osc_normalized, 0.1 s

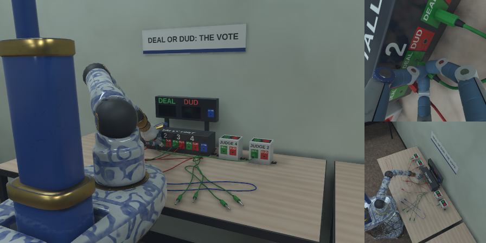R 708 259 50, 69 -8 -72, -71 8 -70, 3, tips 0 -6 141, 12 2 144, -11 4 144. Base. Camera -571 -509 489, 88 43 -21, 44 -90 -2

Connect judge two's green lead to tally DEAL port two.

[-0.007, -0.002, -0.004, 0.000, -0.006, -0.001, 0.91, 0.000, 0.000, 0.000, 0.000, 0.000, 0.000, 0.000, 0.000, 0.000, 0.000, 0.000, 0.000]
